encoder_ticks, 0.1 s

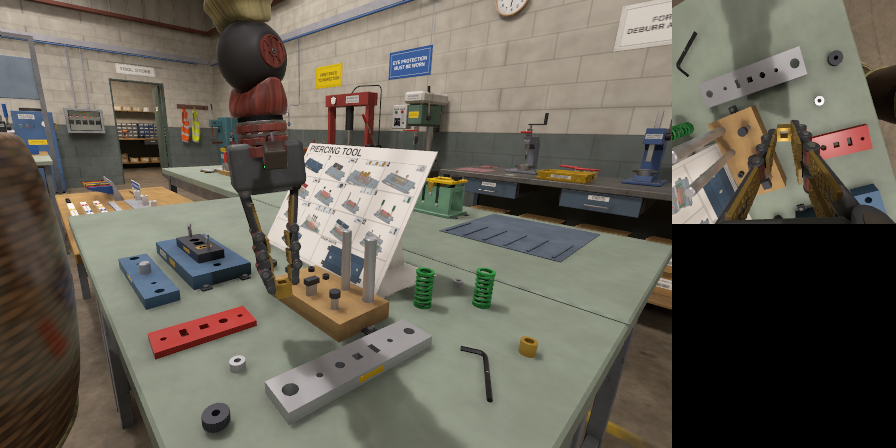R joints 29 8 54 104 -21 9 -63, 385 -214 985, 4 -9 -99, -82 57 -9, 21. Torso joints 432. Base. Camera 58 -518 1178, 81 53 -26, 55 -83 2
2377,2135,2664,3236,1808,2156,1329,21,432,0,0,2048

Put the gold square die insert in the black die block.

2270,2071,2724,3224,1762,2170,1440,11,432,0,0,2048
